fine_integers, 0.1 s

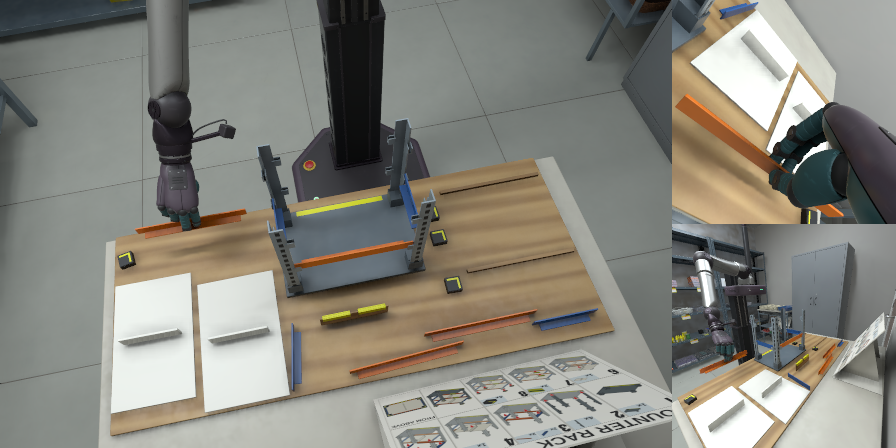R 481 -461 111, 5 -21 -98, 100 0 5, 0, tips 15 39 124, 24 53 125, 6 54 125, -10 41 56, -22 41 51. Base. Camera 1030 -212 992, -47 4 -88, 19 98 -5
48126,-46144,11077,20940,20802,-1685,0,1510,3914,12405,2382,5273,12506,588,5351,12493,-960,4150,5619,-2181,4120,5118,0,0,0

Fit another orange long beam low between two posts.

44090,-43406,15601,20835,20884,-1567,19,1617,4769,12131,2246,4882,12376,544,4969,12325,-1015,4257,5564,-2180,4218,5033,11,-10,1
